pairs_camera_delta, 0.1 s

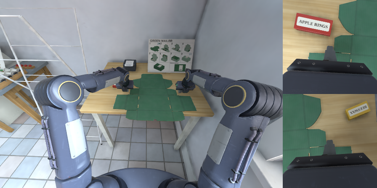R 289 -21 766, 2 35 94, 100 2 -3, 0. L -107 -29 776, 1 35 94, 100 3 -2, 0. Base. Camera 1347, 0 -73 -69

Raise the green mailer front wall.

R: position x=+0 y=+5 z=+5 | L: position x=-1 y=+6 z=+4 | base forward=+0 left=+0 turn_left=+0.0
